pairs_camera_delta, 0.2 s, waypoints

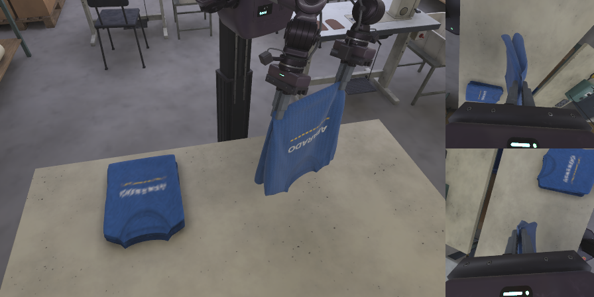R 148 -94 825, -19 87 45, -54 -48 69, 8. L 352 -191 915, -19 87 46, 54 48 -69, 8. Base. Camera 1000, -1 -68 -73

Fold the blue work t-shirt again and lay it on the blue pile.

R: position x=-1 y=-1 z=+1 rotation rx=+0.1 ry=+0.9 rz=+1.0 grip=-1 | L: position x=+1 y=+1 z=-1 rotation rx=-0.3 ry=+0.8 rz=+0.3 grip=-1 | base forward=+0 left=+0 turn_left=+0.0
